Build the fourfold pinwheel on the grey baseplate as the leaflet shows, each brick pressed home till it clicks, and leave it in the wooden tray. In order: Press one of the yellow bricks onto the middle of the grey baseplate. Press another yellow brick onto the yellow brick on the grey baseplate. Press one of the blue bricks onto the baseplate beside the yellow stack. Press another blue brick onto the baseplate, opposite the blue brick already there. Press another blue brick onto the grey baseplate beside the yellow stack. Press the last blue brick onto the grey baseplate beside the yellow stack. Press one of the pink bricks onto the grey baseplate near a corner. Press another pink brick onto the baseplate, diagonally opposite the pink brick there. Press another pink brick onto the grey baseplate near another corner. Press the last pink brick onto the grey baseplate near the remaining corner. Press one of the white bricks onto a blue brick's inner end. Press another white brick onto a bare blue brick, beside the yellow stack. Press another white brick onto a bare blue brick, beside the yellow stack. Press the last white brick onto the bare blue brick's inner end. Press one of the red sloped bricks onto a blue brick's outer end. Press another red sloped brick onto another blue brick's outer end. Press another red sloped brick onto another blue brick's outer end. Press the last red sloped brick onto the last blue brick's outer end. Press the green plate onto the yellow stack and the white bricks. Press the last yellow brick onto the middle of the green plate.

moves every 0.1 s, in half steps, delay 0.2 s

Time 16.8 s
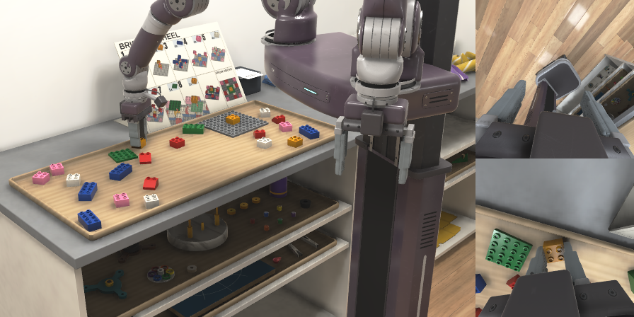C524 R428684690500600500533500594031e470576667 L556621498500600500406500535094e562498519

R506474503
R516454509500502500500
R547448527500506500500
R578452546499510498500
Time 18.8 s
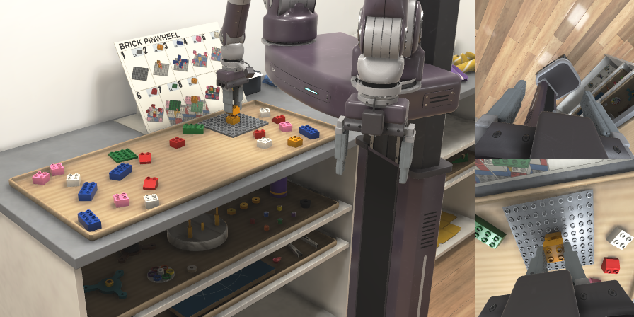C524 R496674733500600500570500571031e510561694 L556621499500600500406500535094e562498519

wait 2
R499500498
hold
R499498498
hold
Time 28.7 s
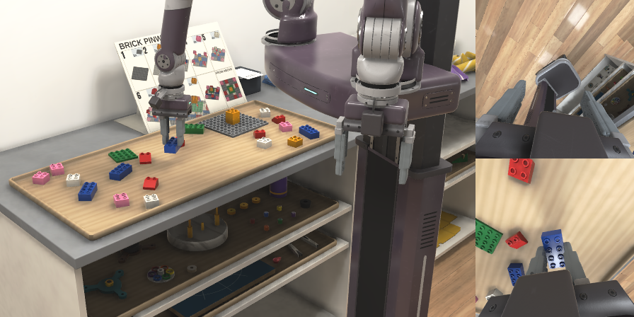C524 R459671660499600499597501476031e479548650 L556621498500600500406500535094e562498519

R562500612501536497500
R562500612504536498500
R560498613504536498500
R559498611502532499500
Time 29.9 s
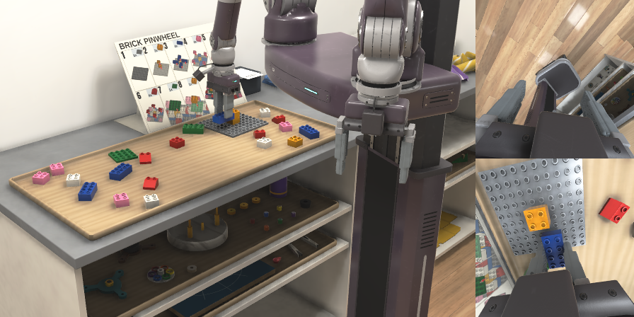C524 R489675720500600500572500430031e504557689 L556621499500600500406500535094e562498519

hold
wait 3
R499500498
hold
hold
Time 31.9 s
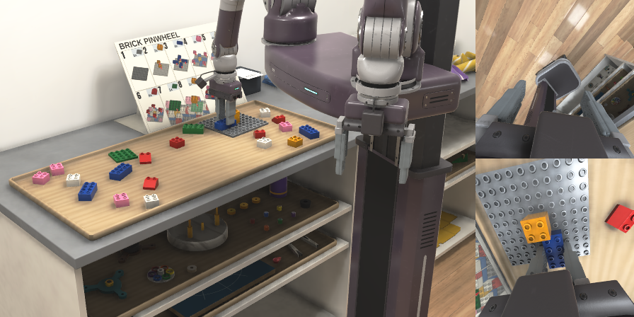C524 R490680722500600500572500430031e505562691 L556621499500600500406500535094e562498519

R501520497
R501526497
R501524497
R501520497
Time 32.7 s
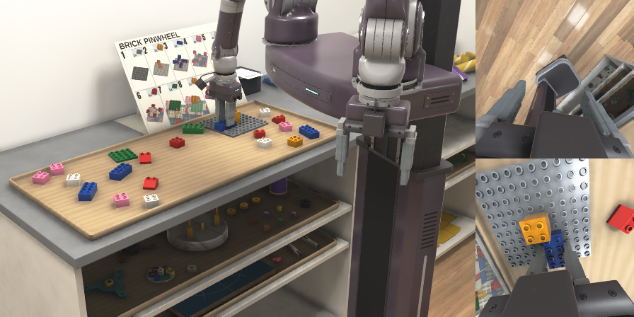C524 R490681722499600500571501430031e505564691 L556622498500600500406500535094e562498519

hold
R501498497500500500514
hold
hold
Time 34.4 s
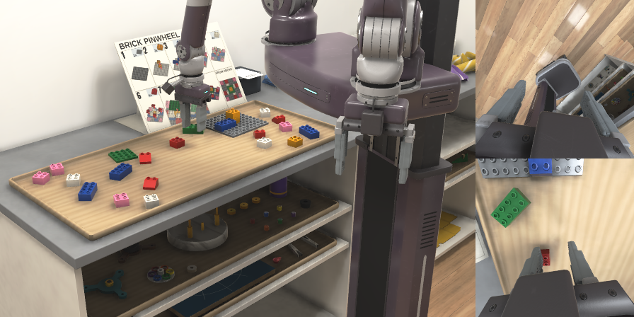C524 R466674690501600501583500444045e487553671 L556621499500600500406500535094e562498519

R425500400497476504500
R425500400497476504500
R425498402498478501500
R426498399498478501500
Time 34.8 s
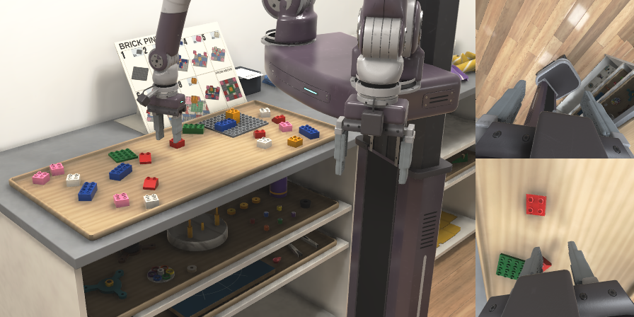C524 R450674669500600501591500459045e476554656 L556621498500600500406500535094e562498519

R425498400496476502500
R425500400496476502500
R425500400498476501500
R427498401498478501500
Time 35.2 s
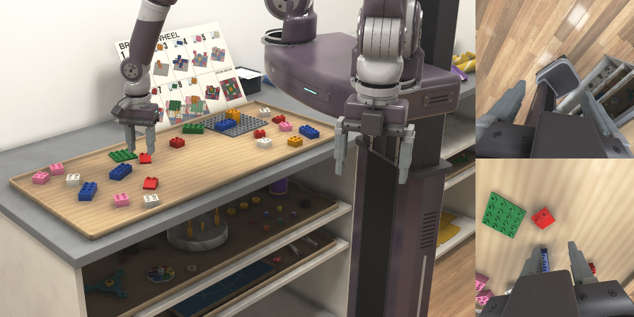C524 R434674648500600501597500475045e468557642 L556621498500600500406500535094e562498519

R428500403498480501500
R430502406498484501500
R438506416496490502500
R455512438
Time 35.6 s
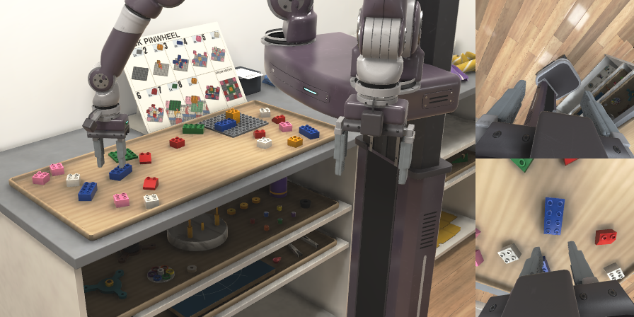C524 R418674627501600501600499491045e462563628 L556621498500600500406500535094e562498519

R473516463499498503500
R487510484
hold
R501500502498500501500
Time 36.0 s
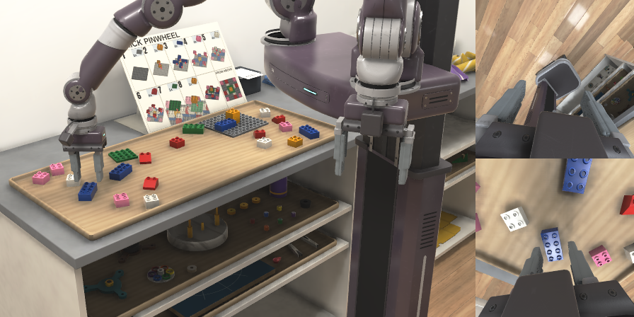C524 R408677613500600501600500496045e459573621 L556621498500600500406500535094e562498519

hold
hold
R502514499
R502528499
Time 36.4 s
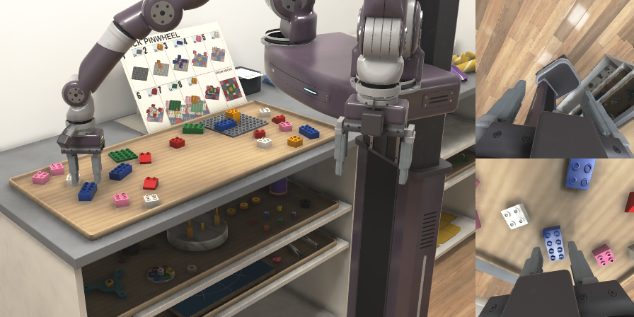C524 R407677612500600500600500496045e458574620 L556621498500600500406500535094e562498519

R502530499
R502524499
Re508522502
R501502502
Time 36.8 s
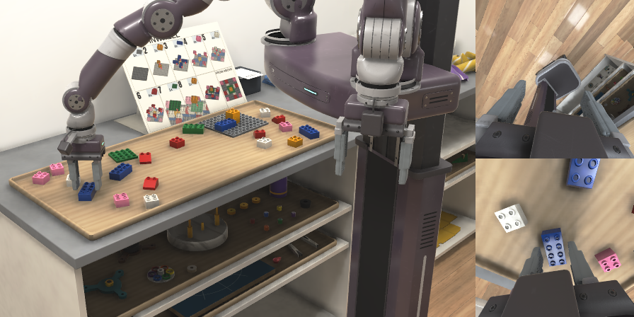C524 R408682612500600500600500496045e458579620 L556621498500600500406500535094e562498519

hold
hold
hold
hold
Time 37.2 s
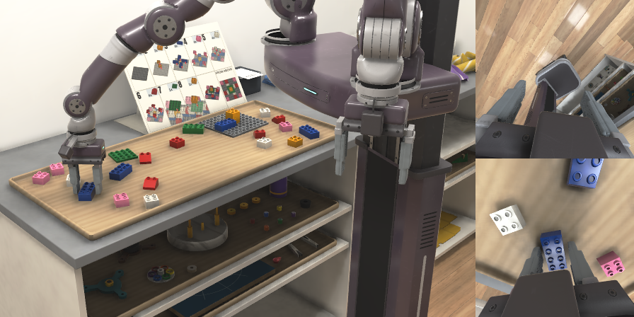C524 R407684612500600500600500496045e459582621 L556621498500600500406500535094e562497519

hold
R503498501
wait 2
R503498501500500500460
R503498501500500500460
R503498501500500500469
hold
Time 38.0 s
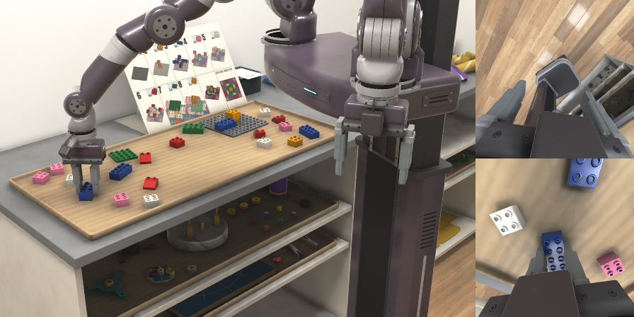C524 R408684612500600500600500496031e459581621 L556621498500600500406500535094e562498519

R501492502
R501472502
R506448506
R521422525500502500500
R536410549499504498500
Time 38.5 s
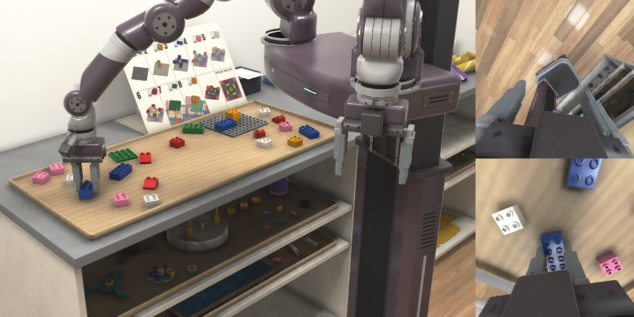C524 R408682612500600500600500496031e459579621 L556621498500600500406500535094e562498519

R554426573499508498500
R566454591501512497500
R573480599501514497500
R575494603501516497500
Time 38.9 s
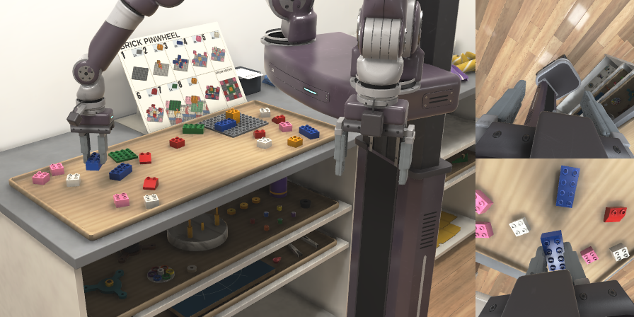C524 R414666622498600499600502493031e463559626 L556621498500600500406500535094e562498519

R576498604501518497500
R576498604502518499500
R577498604504518498500
R577498604504518498500
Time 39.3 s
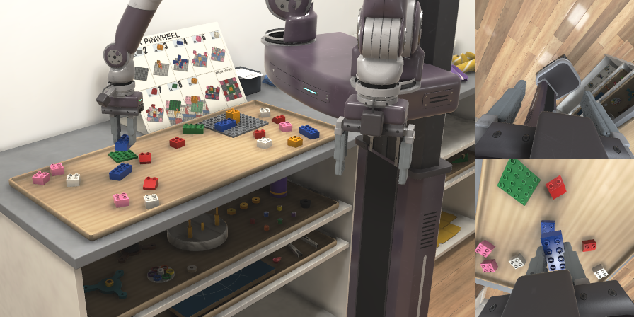C524 R429663643499600499598501481031e470550639 L556621498500600500406500535094e562498519

R577498604501518497500
R578500605501518497500
R577500604502520499500
R576500602502518499500
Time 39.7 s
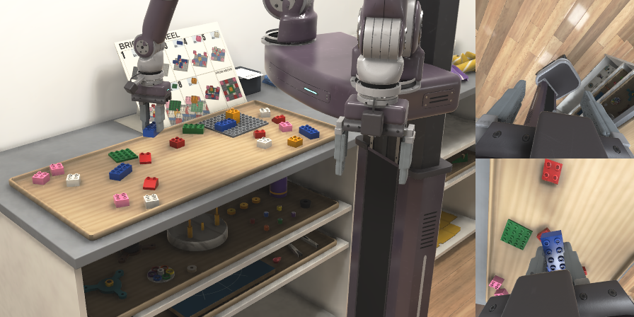C524 R445663665499600499595501469031e478546653 L556621498500600500406500535094e562498519

R577498604504518498500
R577498604504518498500
R576498602501518497500
R576498604501518497500
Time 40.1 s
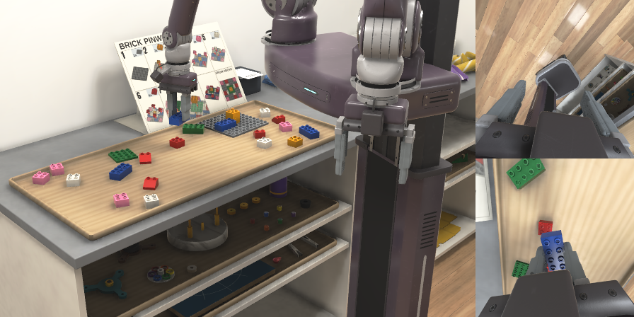C524 R461663687499600499590501456031e487545667 L556621498500600500406500535094e562498519

R576500604502518499500
R576500602504518498500
R576498602504518498500
R576498602502518499500
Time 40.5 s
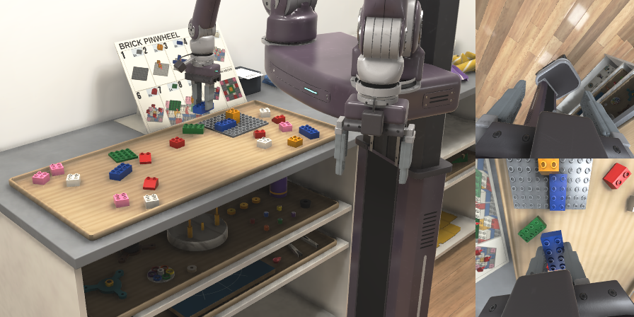C524 R477663710499600499583500444031e498547680 L556621499500600500406500535094e562498519

R576500602502516499500
R575504598502512499500
R562530584502508499500
R548556563504506498500
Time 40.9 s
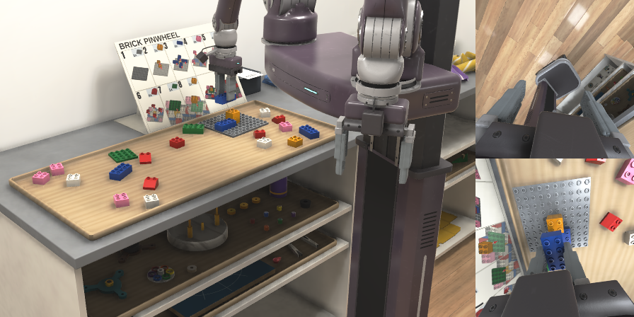C524 R492663731499600499575500434031e509552691 L556621499500600500406500535094e562498519

R527560533504504498500
R510546510
R500524500
hold
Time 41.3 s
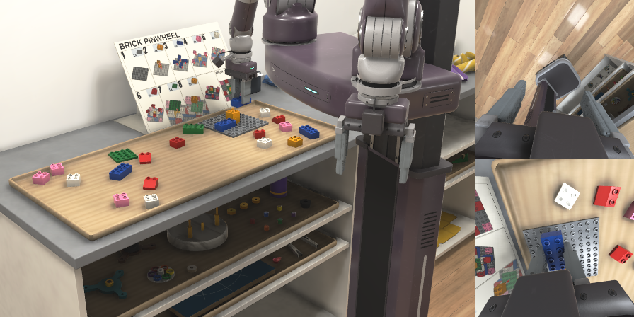C524 R503673745500600499572500430031e515566699 L556621499500600500406500535094e562498519

hold
hold
hold
hold
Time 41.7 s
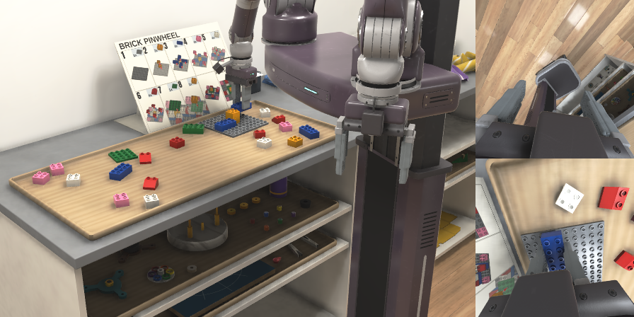C524 R503676745500600500572500430031e514568699 L556621499500600500406500535094e562498519

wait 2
R498498496
hold
R501498497
hold
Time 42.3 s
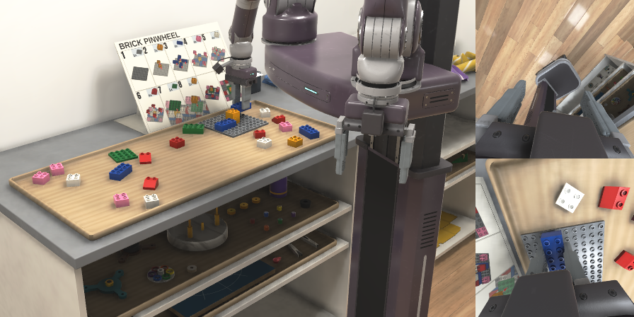C524 R502676745500600500572500430031e514569699 L556621499500600500406500535094e562498519

R498502496
R494510494
R493514492
R496516493
R497514495
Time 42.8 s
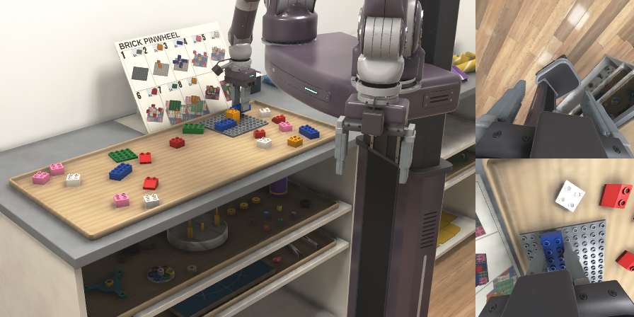C524 R502678745500600500572500430031e514569699 L556621499500600500406500535094e562498519

R500512496
R501506497
R499502498
R499500498
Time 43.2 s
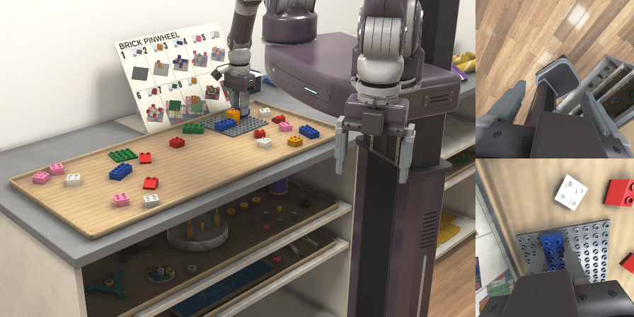C524 R501681744500600500572500430031e513572699 L556621499500600500406500535094e562498519

R503500496
R503504496
R501510497
R501518497
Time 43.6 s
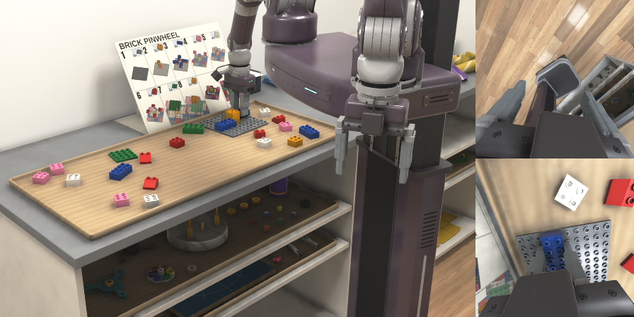C524 R501682744500600500572500430031e513573699 L556621499500600500406500535094e562498519

R499524498
R499526498499500498500
hold
R501516497e502516492
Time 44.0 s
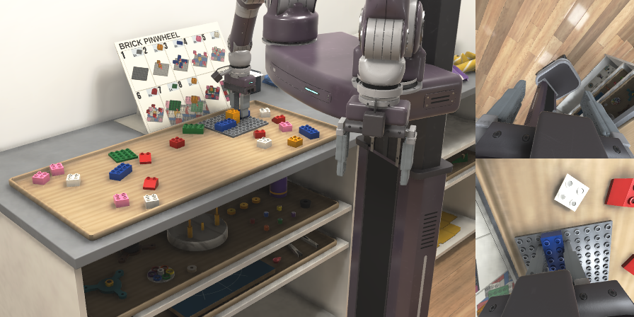C524 R501683744500600501572501430031e513574699 L557622498500600500406500535094e562498518

R501504497
R501498497
hold
hold
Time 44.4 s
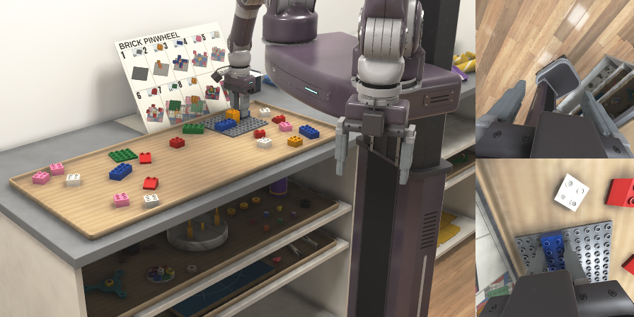C524 R501683744500600500572500430031e514575699 L556621499500600500406500535094e562498518

hold
R501498497500500500514
hold
hold
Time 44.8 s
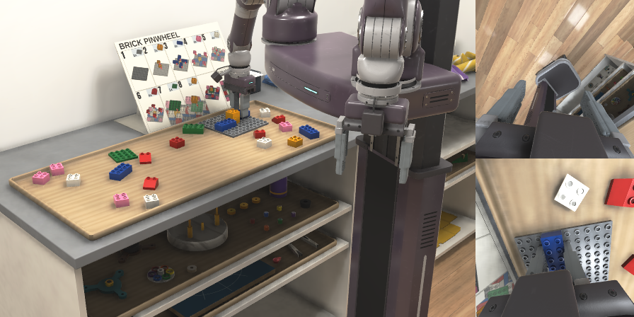C524 R501683744500600500572500430031e514575698 L556621499500600500406500535094e562497519

hold
R499484498
R501460497
R513442482500488500500
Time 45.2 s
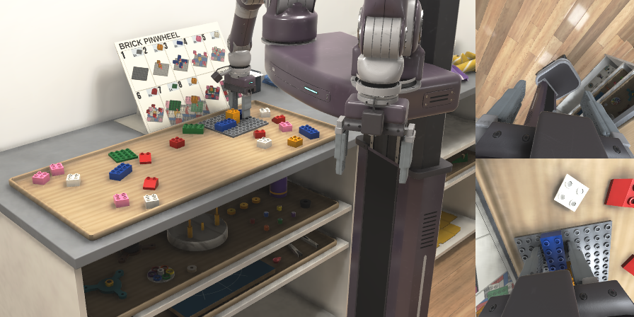C524 R501682744500600500572500430045e514575698 L556621499500600500406500535094e562497519

R531432456500468500500
R548444433500448500500
R560470414499434498500
R568492403499428498500
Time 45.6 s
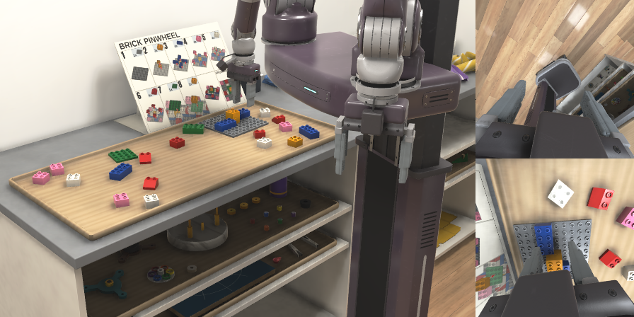C524 R506670738500600501582501443045e515562696 L556621499500600500406500535094e562497518

R569500401499424498500
R570500402498424496500
R571500401498424496500
R570500402499428498500
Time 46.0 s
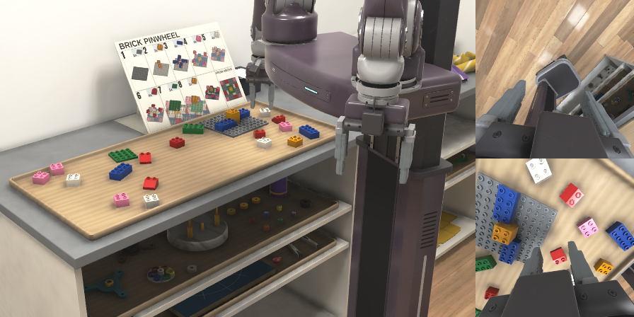C524 R520668718499600501600501493045e523550688 L556621499500600500406500535094e562497519

R564502408499438498500
R552504424499456498500
R536510448499478498500
R520510471
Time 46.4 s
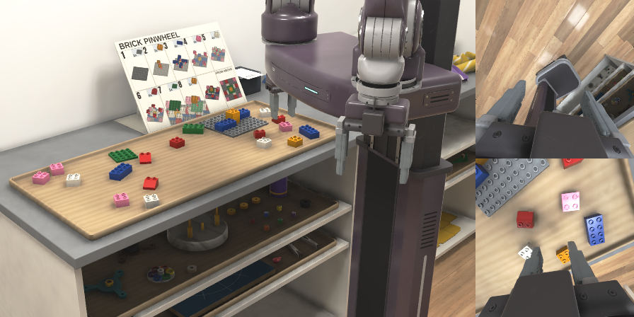C524 R534669699499600501591501541045e533545681 L556621498500600500406500535094e562497519

hold
hold
R499500498
hold
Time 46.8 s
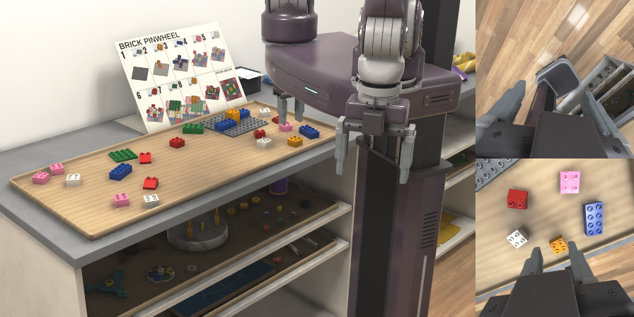C524 R538670694499600501589500546045e537545679 L556621498500600500406500535094e562497519

hold
B499500500
B491497500
B477491500
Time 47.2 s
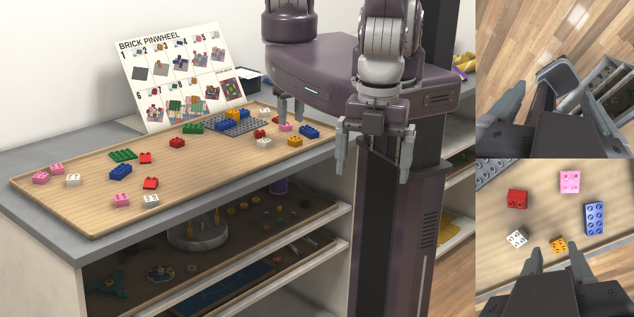C524 R538670694500600500589500546045e537545679 L556621498500600500406500535094e562497518

B464486501
B458484501
R507502508498500501500 B460485500
B471489500
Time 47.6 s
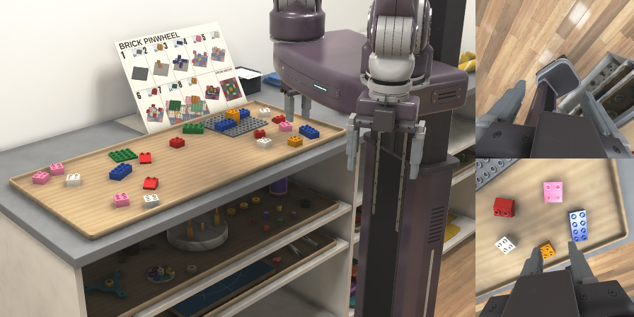C524 R545670701500600501589500546045e543545686 L564622506500600500406500535094e569497525

B487495500
hold
hold
hold
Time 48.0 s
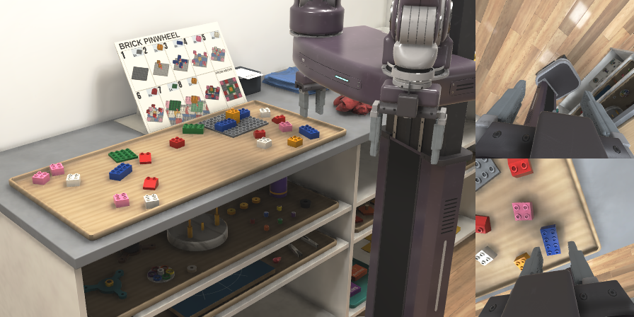C524 R554671710499600500589501546045e552545695 L573621516499600499406500535094e578498534

hold
hold
hold
hold
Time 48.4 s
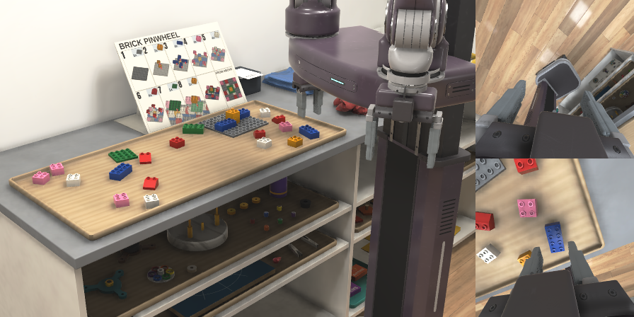C524 R553670709500600500589500546045e552545695 L572621514500600500406500535094e578497534

hold
hold
R500518496
R499538494500498500500
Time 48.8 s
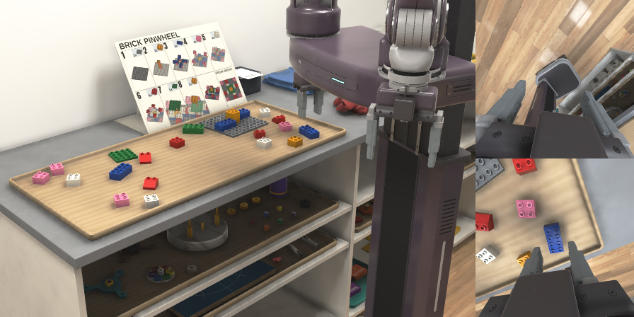C524 R553670709500600500589500546045e552545695 L572621514500600500406500535094e578497534

R500548496
R499548498
R499540498
R499528498
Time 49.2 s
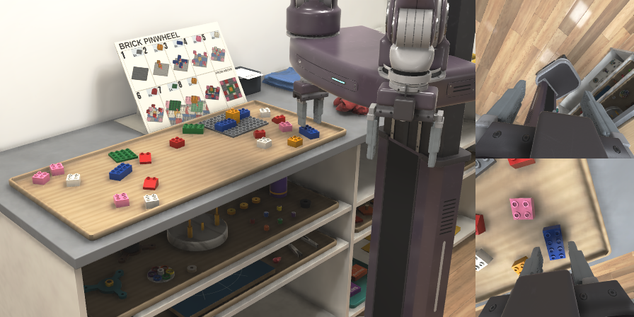C524 R553679709500600500588500547045e552551697 L572621514500600500406500535094e578497534

R499514498
hold
hold
hold
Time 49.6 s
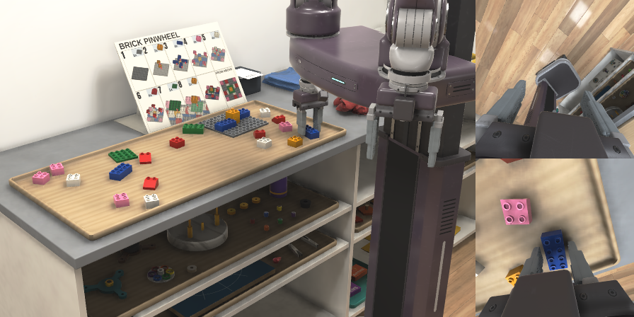C524 R553684708500600500588500547045e552558698 L572621514500600500406500535094e578497534

R500498500500500500460
R500498500500500500460
R500498500500500500461
hold
R497496499
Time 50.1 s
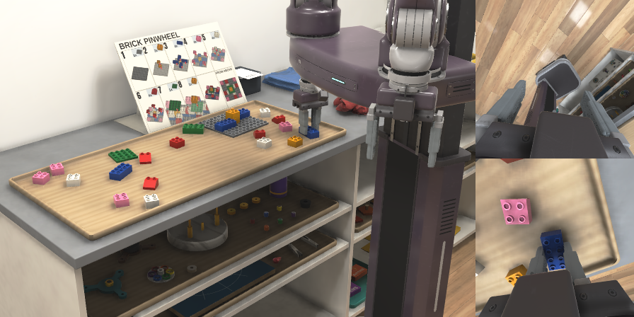C524 R553684709500600500588500547031e553558698 L572621514500600500406500535094e578497534

R496478500e498478508 Le501500502
R489460504500498500500e491460509 Le502500504
R460454515500492500500e466456505 Le502500504
R429458525500486500500e443464500
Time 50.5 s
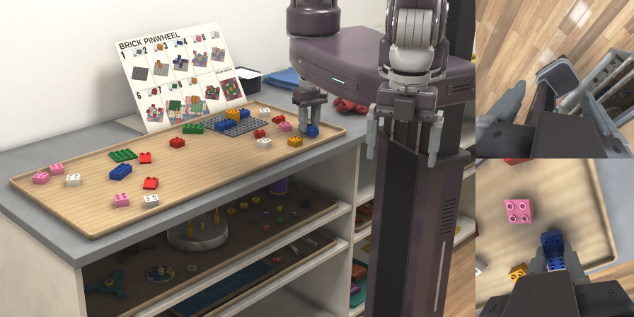C524 R553681709500600500588500547031e552556698 L572621514500600500406500535094e578498534

R407474535500480500500e427482497
R395490542500476500500
R392498541498476501500
R392498541499476503500
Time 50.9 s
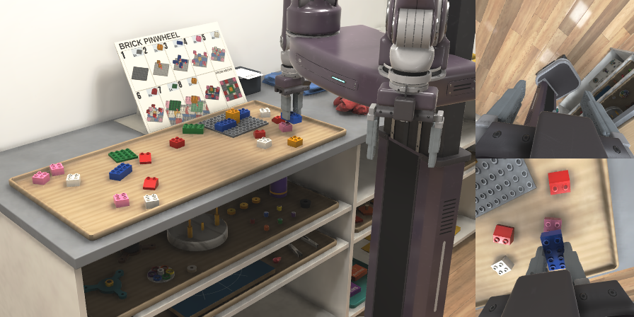C524 R538674715501600500582499557031e542549699 L572621514500600500406500535094e578498535

R399502537499478503500
R413504532501482502500
R437508523501490502500
R461512512
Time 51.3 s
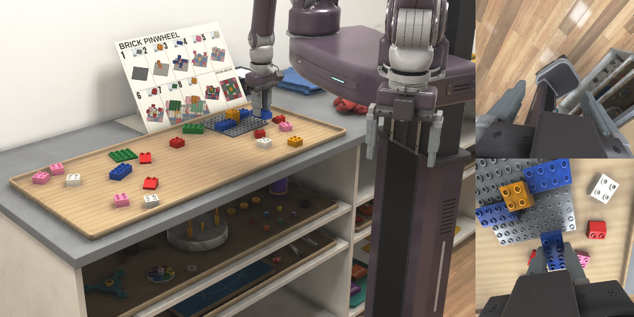C524 R516674723501600500572499570031e526552700 L572621514500600500406500535094e578498535

R481508503
R494502501501498502500
R500498500
hold
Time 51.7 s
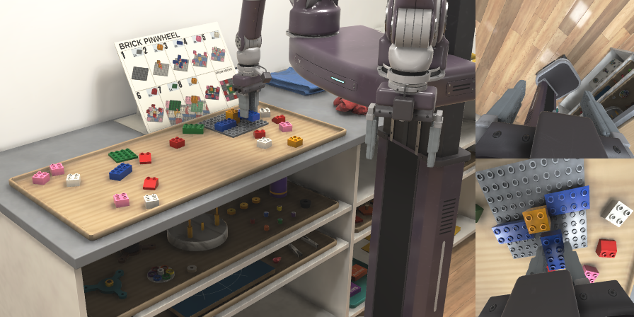C524 R508676726500600500570500572031e521555701 L572621514500600500406500535094e578498535

hold
hold
hold
R502498499
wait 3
R496506502500502500500
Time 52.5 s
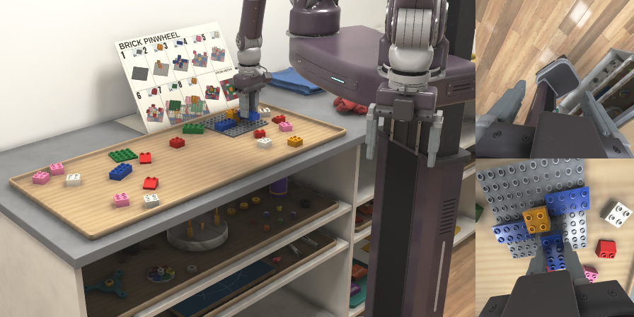C524 R509676726500600500569500572031e521555701 L572621514500600500406500535094e578498535

R495516503
R495518503
R496516502
R498512501
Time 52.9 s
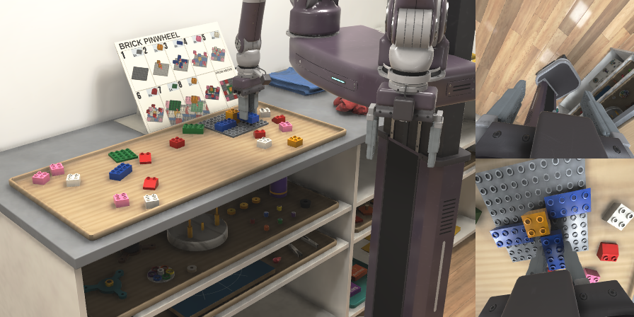C524 R508679727500600500570500572031e520557702 L572621514500600500406500535094e578498535

R500510500
hold
R503500501
R501500497
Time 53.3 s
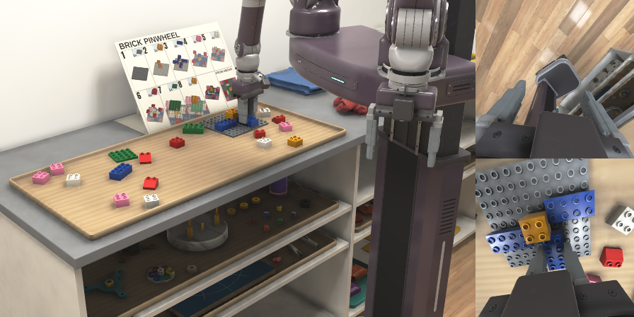C524 R508682727500600500570500572031e520560702 L572621514500600500406500535094e578498535

R498502496
R499508498
R501516497
R501522497
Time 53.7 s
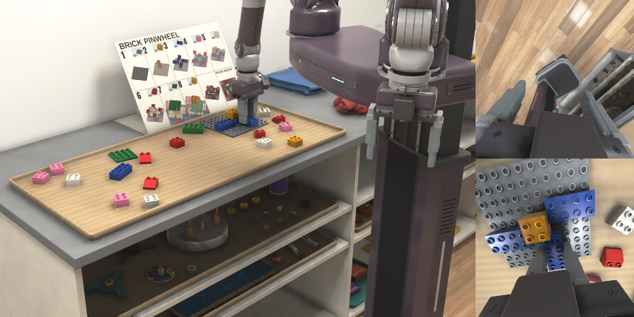C524 R508682727500600500570500571031e520561702 L572621514500600500406500535094e578498535

R501526497
R501522497
hold
R501512497
